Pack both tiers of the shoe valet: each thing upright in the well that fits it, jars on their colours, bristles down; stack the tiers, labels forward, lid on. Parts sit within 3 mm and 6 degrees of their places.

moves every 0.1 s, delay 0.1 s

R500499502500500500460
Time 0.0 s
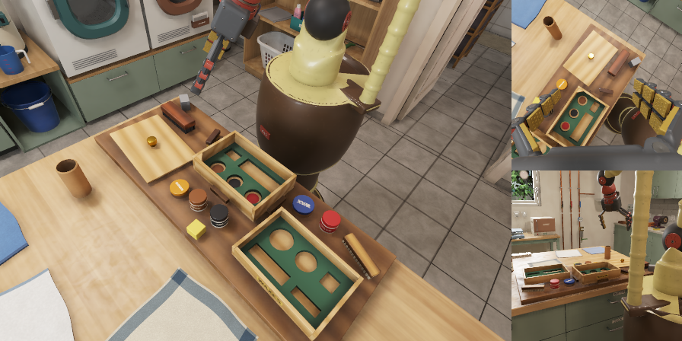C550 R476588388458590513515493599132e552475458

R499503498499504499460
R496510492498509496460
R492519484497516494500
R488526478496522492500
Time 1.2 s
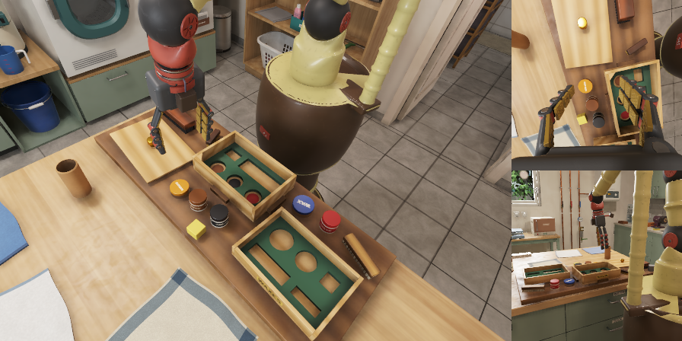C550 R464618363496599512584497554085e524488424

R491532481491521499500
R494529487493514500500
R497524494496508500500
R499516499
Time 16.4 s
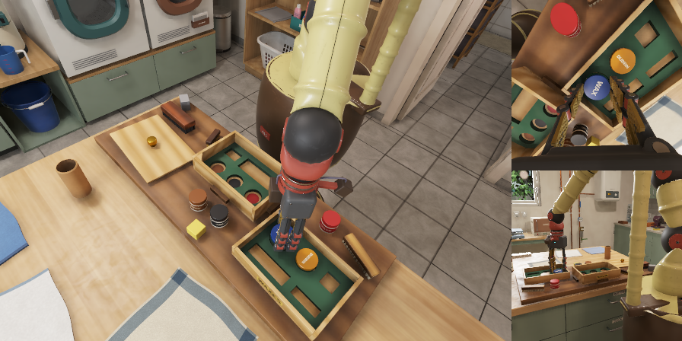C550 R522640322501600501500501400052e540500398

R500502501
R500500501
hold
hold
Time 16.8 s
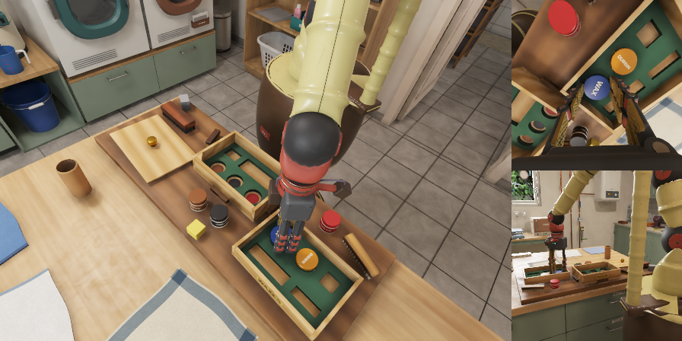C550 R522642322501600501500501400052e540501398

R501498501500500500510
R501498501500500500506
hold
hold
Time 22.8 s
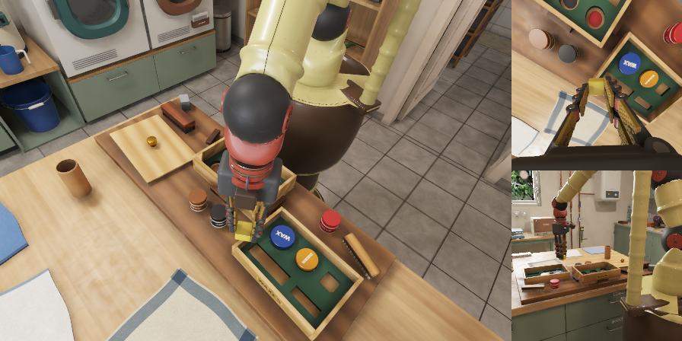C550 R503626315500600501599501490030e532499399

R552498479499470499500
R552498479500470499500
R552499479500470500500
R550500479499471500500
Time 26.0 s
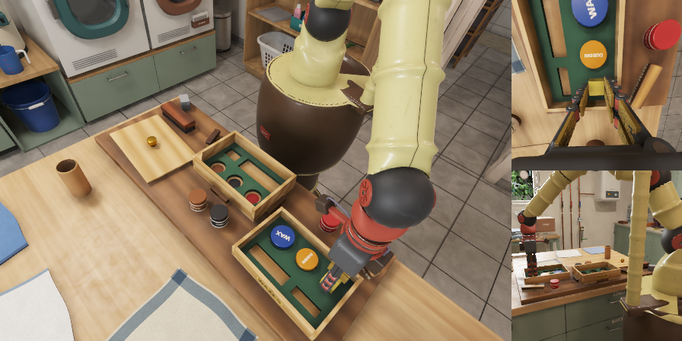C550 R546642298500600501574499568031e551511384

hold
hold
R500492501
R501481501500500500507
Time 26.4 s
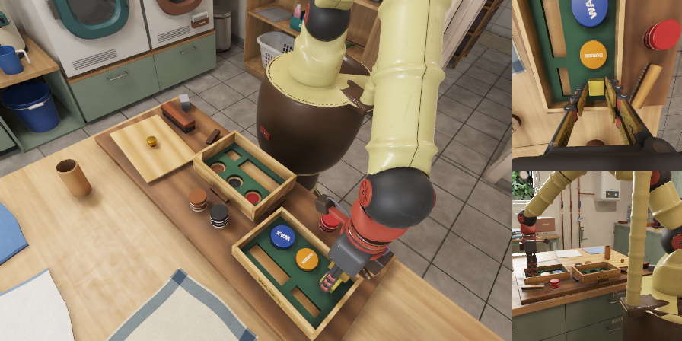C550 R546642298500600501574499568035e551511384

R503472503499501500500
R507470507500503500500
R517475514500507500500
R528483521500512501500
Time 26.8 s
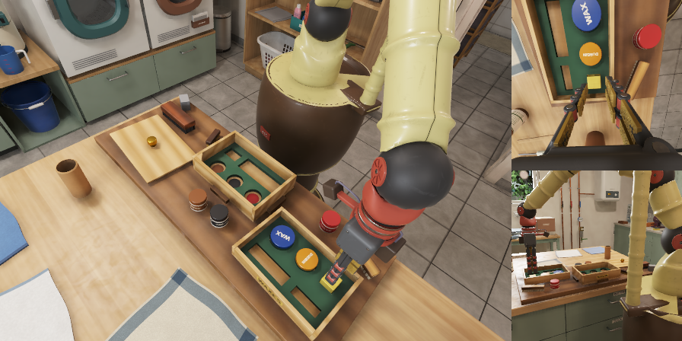C550 R547632299500600501576500565036e551506388

R535492526500515501500
R536498527501516500500
R530506524501513499500
R523513518501510499500
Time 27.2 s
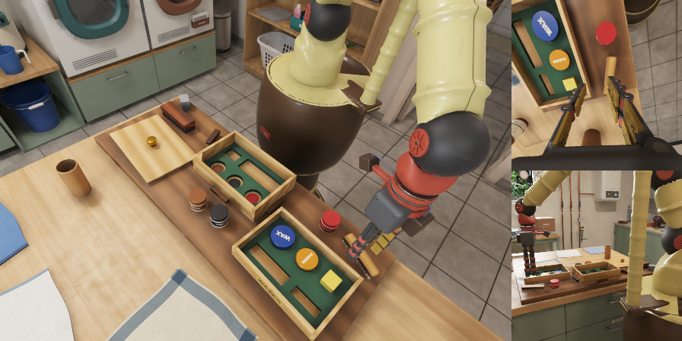C550 R561629310499600501588500548042e557500395

R514515511500506499500
R506513506
R502508503
R500502502500500500500
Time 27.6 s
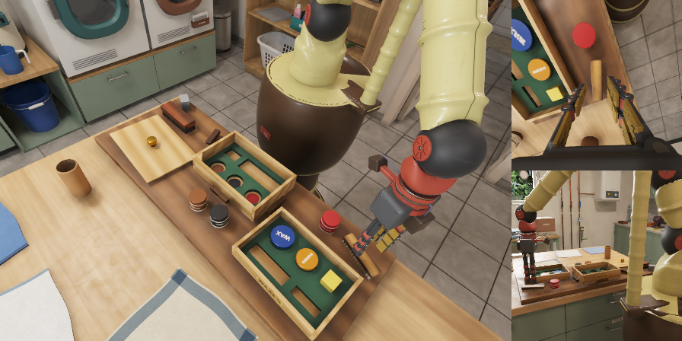C550 R566636313500600501591500542042e560500396

hold
hold
R501499502
R501505502
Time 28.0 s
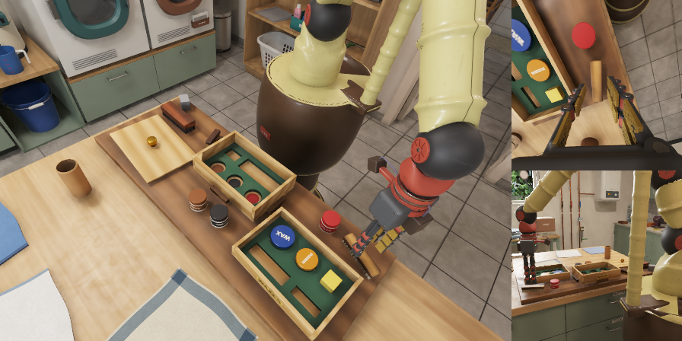C550 R566636314500600501591500542042e560501396

R501511502
R500513502
R500512502
R500509502
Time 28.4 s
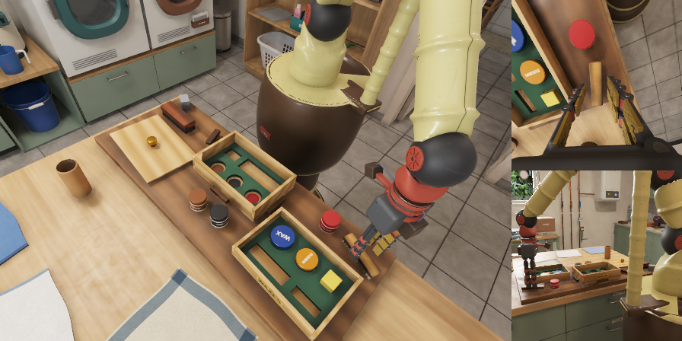C550 R566641314500600501591500542042e560503394

R500506502
hold
hold
R501498501500500500474
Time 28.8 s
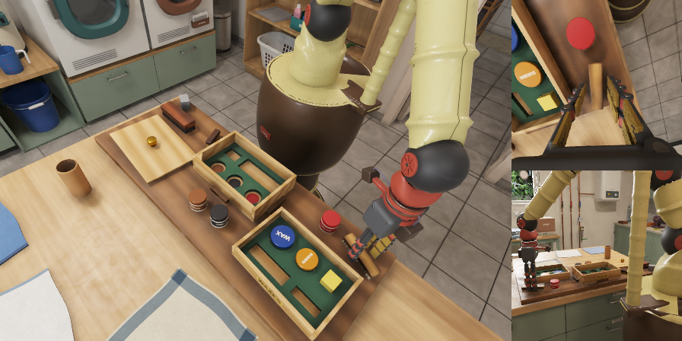C550 R566644314500600501591500542042e560504392

hold
hold
hold
hold
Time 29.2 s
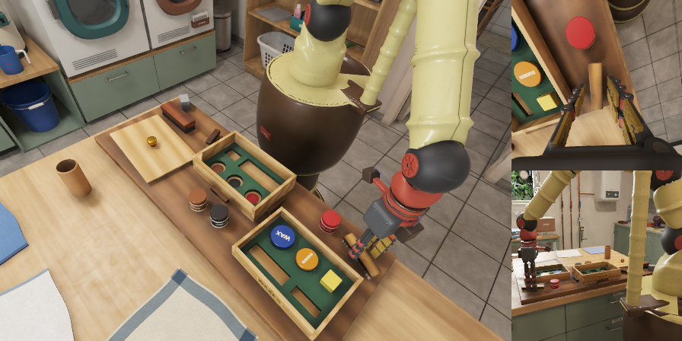C550 R566644314500600501591500542042e561504392

hold
hold
hold
hold
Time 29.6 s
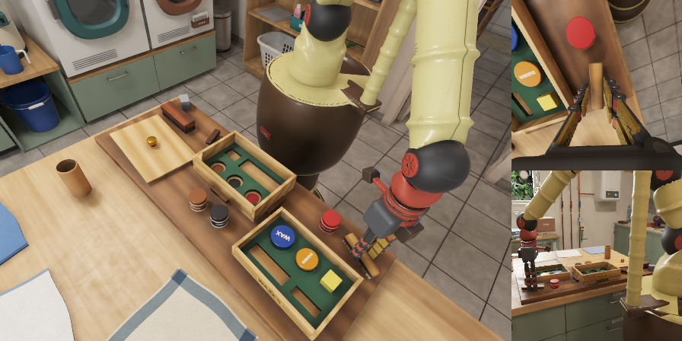C550 R566644314500600501591500542026e560504392

hold
hold
hold
R500486502
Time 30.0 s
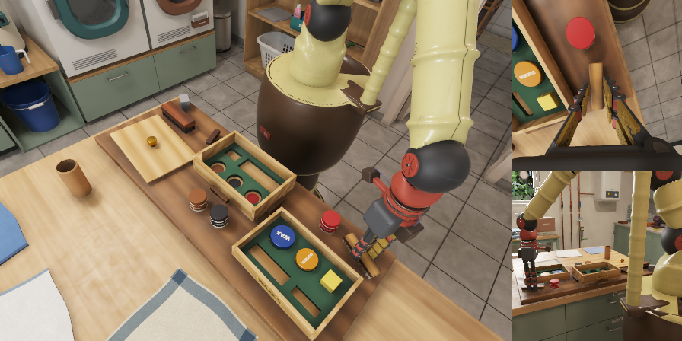C550 R566644314500600501591500542025e560504392

R500474502
R499465501
R497465502500499500500
R486469500500497500500
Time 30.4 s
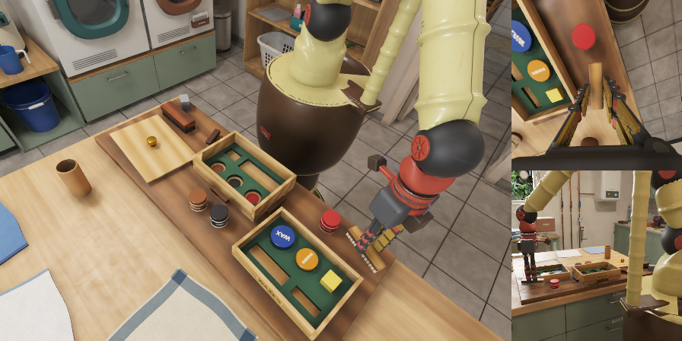C550 R565634314500600501591500542025e560500396

R473476498500495500500
R459486497501494500500
R450491496500492500500
R446496496500491500500
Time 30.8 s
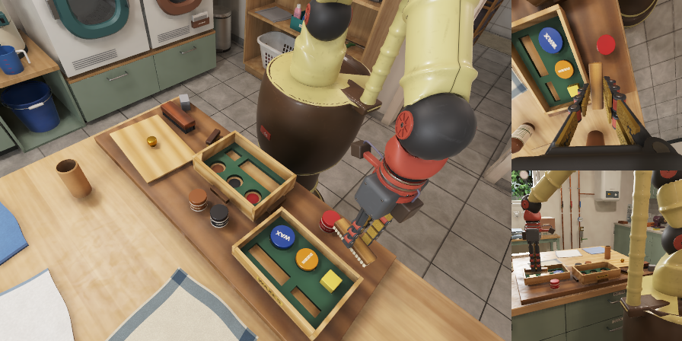C550 R553626312500600501588499548025e555497399

R446497496500491501500
R446499497500490502500
R448500497499490501500
R452504497499491501500
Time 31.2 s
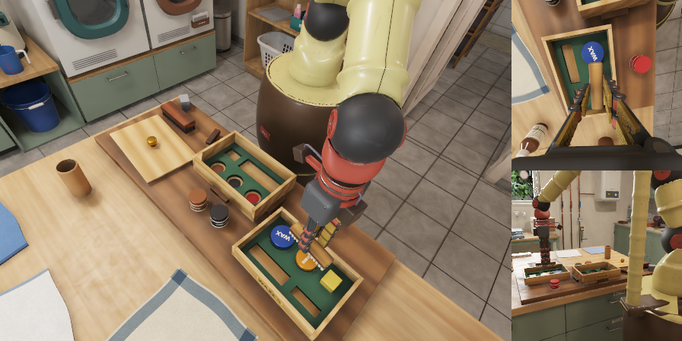C550 R530626309500600501580499560025e546499397

R459509497500493501500
R472516499500495501500
R486521500499497501500
R495519501
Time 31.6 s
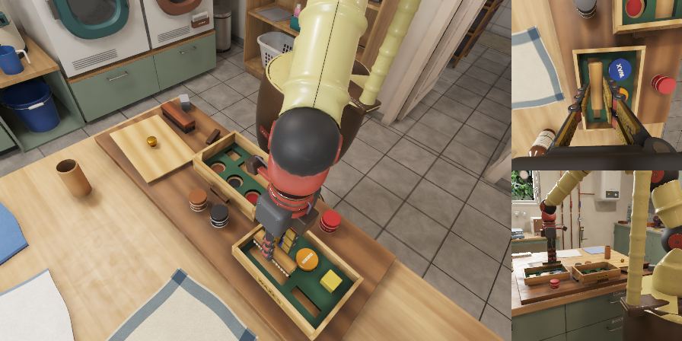C550 R515631308501600501574499567025e538503393

R500513501
R501506502
R501501502500500500500
hold
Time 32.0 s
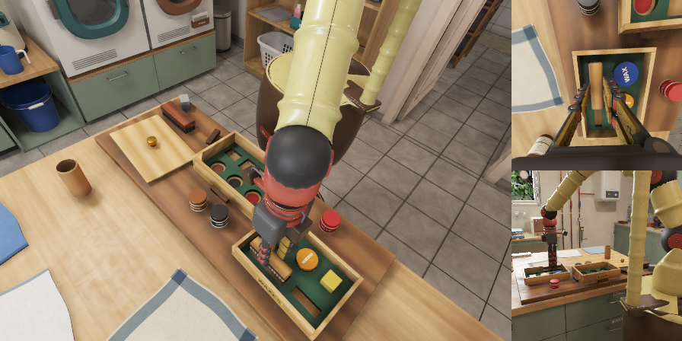C550 R515637307500600501574500568025e537506391

hold
R500498501
R500500501
R500503501
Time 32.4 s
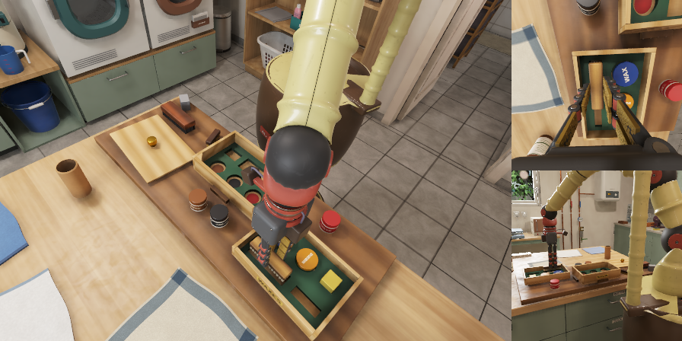C550 R514637307500600501574499568025e537506391

R500504501
R500504501500500501500
R500504502
R501504502
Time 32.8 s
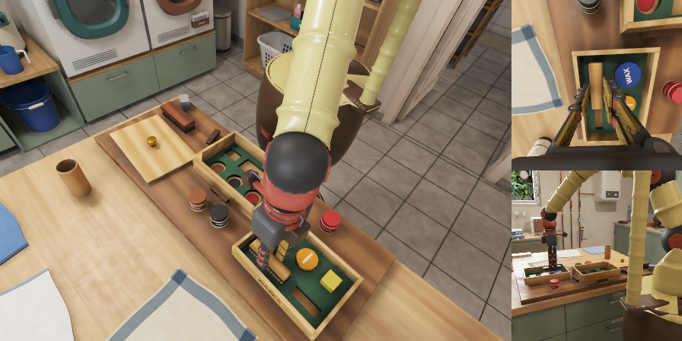C550 R514639307499600501574500568025e536507390

R501504502
R500502501
R500500501
hold
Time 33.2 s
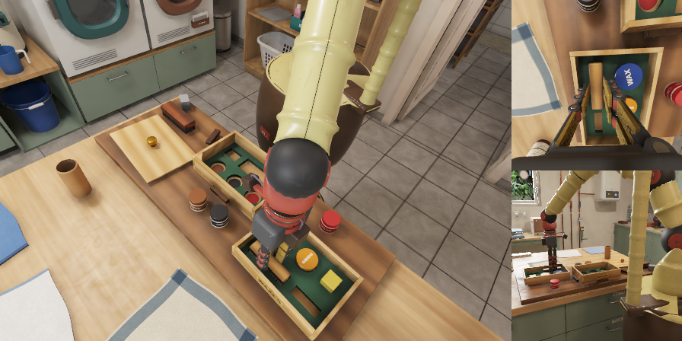C550 R514641307499600501574500568025e536508389

hold
R501498502500500500510
R500498502500500500505
hold
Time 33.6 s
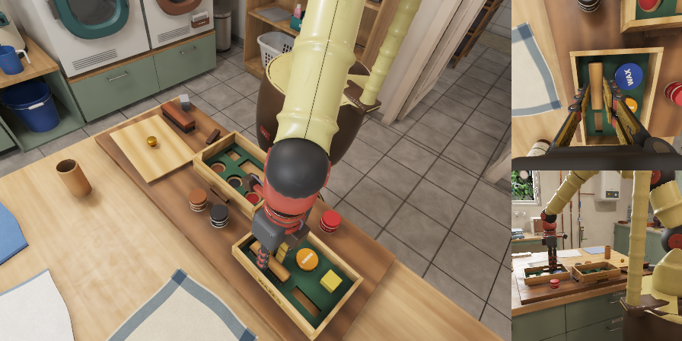C550 R514641307499600501574500568025e536508389

R500498501
R501496501
R501486501
R502476503500500500525
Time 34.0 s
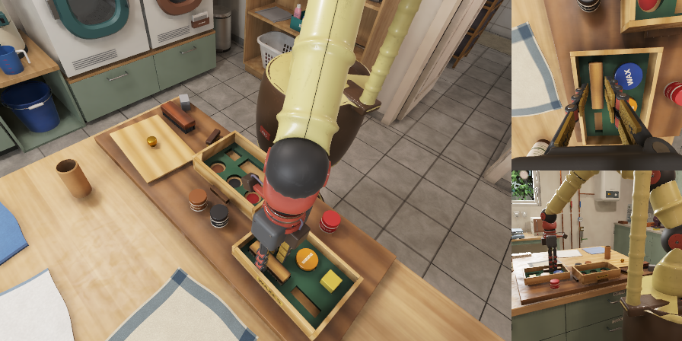C550 R514640307499600501574500568031e536508389

R508471507
R517474513500499500500
R530481521
R541488527
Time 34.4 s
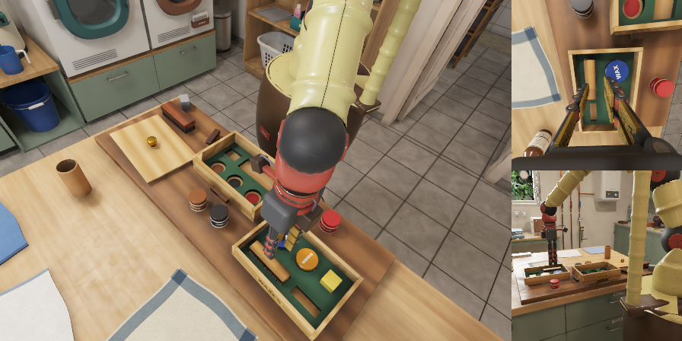C550 R519630310499600501573500568031e539502394

R546494531500499499500
R546497531500498499500
R544500530501497499500
R541501528501497499500
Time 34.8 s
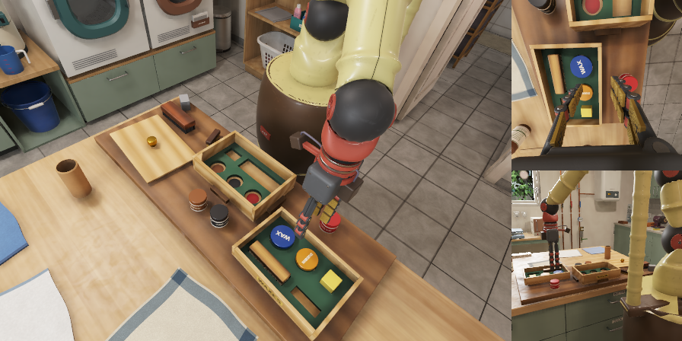C550 R537629323499600500572501570057e547495404

R535503524500498499500
R527505519500498499500
R517507512
R510508508
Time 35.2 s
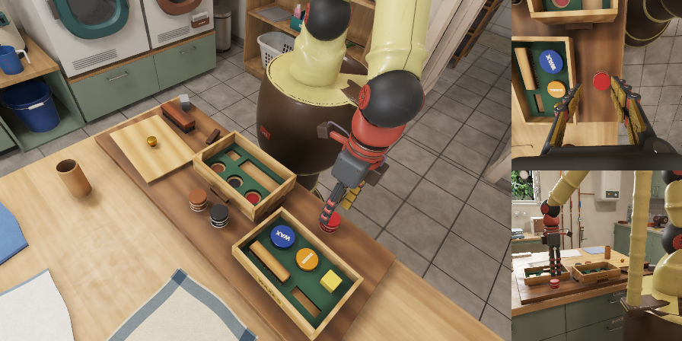C550 R550630332499600500569500572058e553491411

R504505503
hold
hold
R500499502
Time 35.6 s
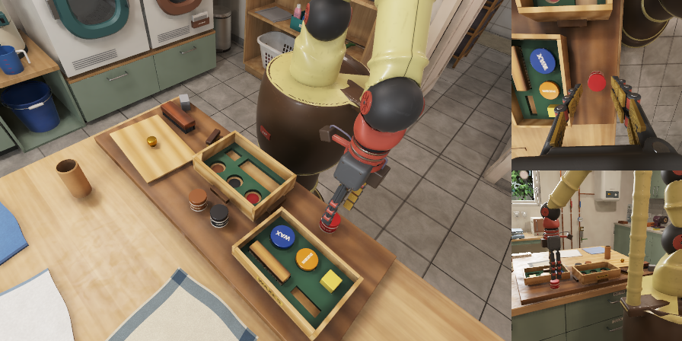C550 R551633333500600501569500572058e554492410

R501505502
R501512502
R500515502500499500500
R500513501
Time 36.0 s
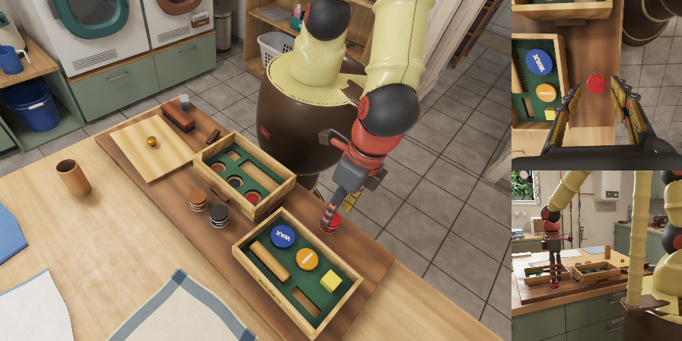C550 R552636333500600501569499572058e554493409

R500510502
R501507502
hold
R500499501
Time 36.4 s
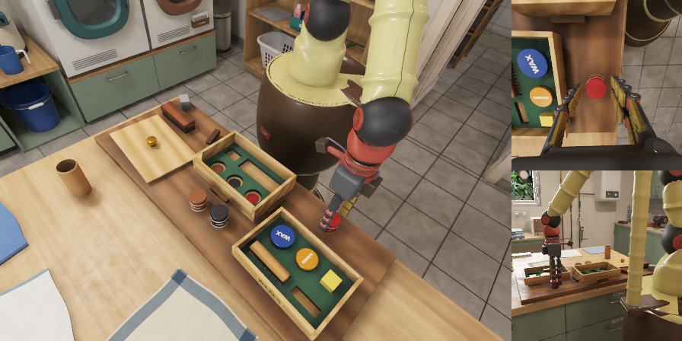C550 R552641333500600501569499573058e554495406

hold
R500498501500500500474
hold
hold
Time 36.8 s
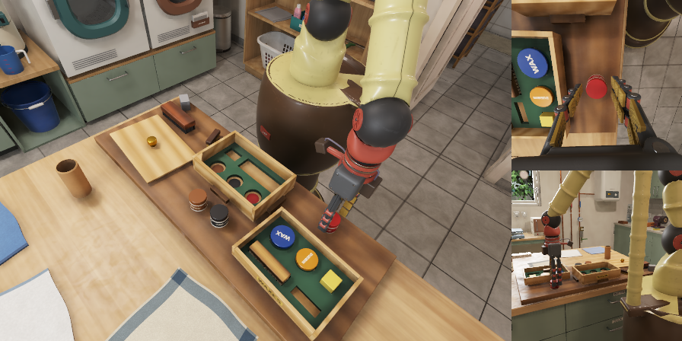C550 R551641333500600501569499573058e554495406

hold
hold
hold
hold
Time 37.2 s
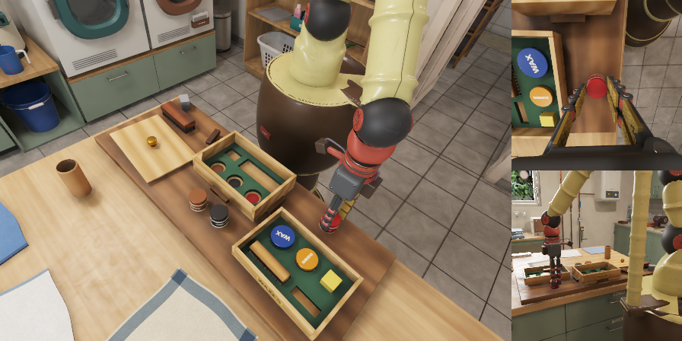C550 R552641333500600501569499573041e554495406

hold
hold
hold
R500486502
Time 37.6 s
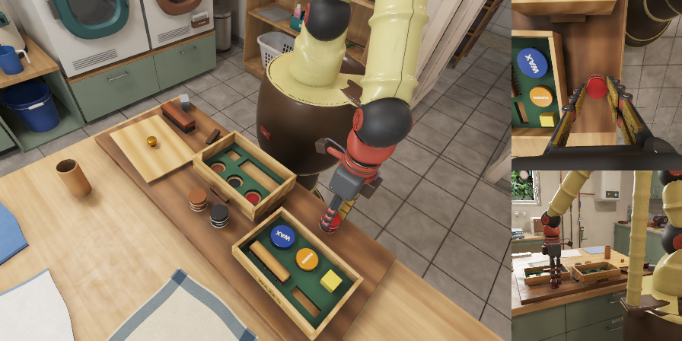C550 R552641333500600501569499573040e554495406

R500472502
R500461501
R499460503500499500500
R490465506500495500500
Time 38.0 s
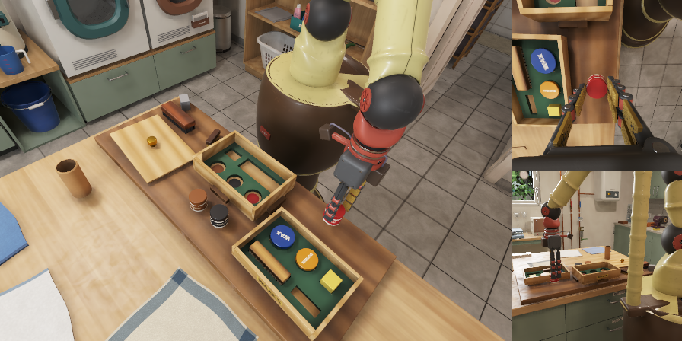C550 R551630333500600501569500573040e554491411

R478473510500489500500
R464483516501482500500
R453489520500477501500
R448495522500475501500
